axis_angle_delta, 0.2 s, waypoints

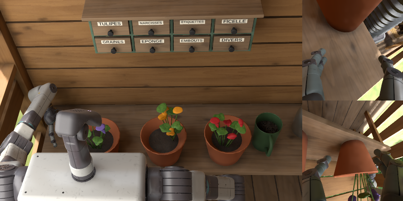R 386 1 734, 52 39 -76, -54 84 6, 105, tips 0 -62 146, 12 59 147, -12 59 147. L 584 276 669, -47 -44 -76, -85 47 25, 126, tips 0 74 145, 12 -73 146, -12 -73 146. Camera -469 -264 2260, 62 6 -78, 3 -100 -5

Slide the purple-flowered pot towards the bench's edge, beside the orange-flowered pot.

right position: -1.3 0.5 0.4; rotation: -0.47 0.48 -0.74 1.7; gripper: 11.1; thumb: 0.0 -0.4 0.0; index: 0.0 0.4 0.0; middle: 0.0 0.4 0.0
left position: 0.1 0.3 0.0; rotation: 0.37 0.46 -0.81 1.6; thumb: 0.0 0.1 0.0; index: 0.0 -0.1 0.0; middle: 0.0 -0.1 0.0
